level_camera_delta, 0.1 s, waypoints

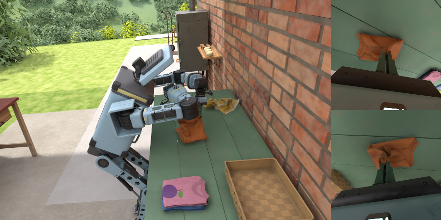R 31 786 1429, 25 96 -8, -23 14 96, 4. L 163 784 1467, -9 98 -17, 27 -14 -95, 5. Base. Camera 1717, -4 45 89, 100 9 0

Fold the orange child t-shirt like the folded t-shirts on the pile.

R497508508503500499501 L497507508502500500499 B500500500
